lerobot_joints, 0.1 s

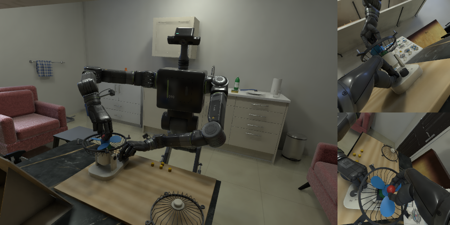R joints 100 59 -102 99 110 -51 -31, 490 -220 941, 0 -1 -100, 45 89 -1, 18, tips 14 30 124, 23 64 125, 6 63 124, -10 41 59, -21 40 53. L joints 58 5 -111 93 -42 -65 108, 414 -185 795, 60 -44 -67, -54 39 -74, 0, tips 15 -48 121, 24 -49 125, 7 -50 125, -10 -43 56, -22 -42 51. Torso joints 273. Base. Camera 1086 239 1267, -92 -27 -28, -30 95 6
{"right_j1.pos": 100.2, "right_j2.pos": 58.8, "right_j3.pos": -101.7, "right_j4.pos": 99.0, "right_j5.pos": 110.3, "right_j6.pos": -51.1, "right_j7.pos": -30.6, "right_grip.pos": 19, "right_thumb_x.pos": 14.2, "right_thumb_y.pos": 30.4, "right_thumb_z.pos": 123.9, "right_index_x.pos": 23.4, "right_index_y.pos": 64.3, "right_index_z.pos": 125.1, "right_middle_x.pos": 5.8, "right_middle_y.pos": 62.5, "right_middle_z.pos": 124.5, "right_ring_x.pos": -9.9, "right_ring_y.pos": 40.6, "right_ring_z.pos": 58.6, "right_little_x.pos": -21.5, "right_little_y.pos": 40.5, "right_little_z.pos": 53.0, "left_j1.pos": 57.6, "left_j2.pos": 5.3, "left_j3.pos": -111.3, "left_j4.pos": 93.2, "left_j5.pos": -42.2, "left_j6.pos": -65.3, "left_j7.pos": 108.1, "left_grip.pos": 0, "left_thumb_x.pos": 14.8, "left_thumb_y.pos": -47.7, "left_thumb_z.pos": 121.4, "left_index_x.pos": 23.6, "left_index_y.pos": -49.1, "left_index_z.pos": 125.2, "left_middle_x.pos": 6.8, "left_middle_y.pos": -50.2, "left_middle_z.pos": 125.1, "left_ring_x.pos": -10.2, "left_ring_y.pos": -42.8, "left_ring_z.pos": 56.0, "left_little_x.pos": -22.0, "left_little_y.pos": -41.6, "left_little_z.pos": 50.9, "t1.pos": 272.8, "forward.pos": 0.0, "left.pos": 0.0, "turn_left.pos": 0.0}

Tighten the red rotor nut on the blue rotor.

{"right_j1.pos": 106.7, "right_j2.pos": 60.7, "right_j3.pos": -109.3, "right_j4.pos": 107.6, "right_j5.pos": 92.5, "right_j6.pos": -43.8, "right_j7.pos": 2.5, "right_grip.pos": 3, "right_thumb_x.pos": 18.8, "right_thumb_y.pos": 56.0, "right_thumb_z.pos": 113.9, "right_index_x.pos": 21.2, "right_index_y.pos": 50.2, "right_index_z.pos": 120.2, "right_middle_x.pos": 5.5, "right_middle_y.pos": 51.1, "right_middle_z.pos": 119.5, "right_ring_x.pos": -10.0, "right_ring_y.pos": 41.4, "right_ring_z.pos": 57.2, "right_little_x.pos": -21.4, "right_little_y.pos": 41.2, "right_little_z.pos": 51.6, "left_j1.pos": 57.8, "left_j2.pos": 5.3, "left_j3.pos": -111.3, "left_j4.pos": 93.4, "left_j5.pos": -42.0, "left_j6.pos": -65.4, "left_j7.pos": 107.9, "left_grip.pos": 0, "left_thumb_x.pos": 16.5, "left_thumb_y.pos": -54.2, "left_thumb_z.pos": 118.8, "left_index_x.pos": 21.6, "left_index_y.pos": -43.4, "left_index_z.pos": 122.3, "left_middle_x.pos": 5.9, "left_middle_y.pos": -43.5, "left_middle_z.pos": 121.3, "left_ring_x.pos": -10.4, "left_ring_y.pos": -43.0, "left_ring_z.pos": 55.8, "left_little_x.pos": -21.6, "left_little_y.pos": -41.7, "left_little_z.pos": 51.5, "t1.pos": 271.1, "forward.pos": 0.0, "left.pos": -0.1, "turn_left.pos": 0.0}
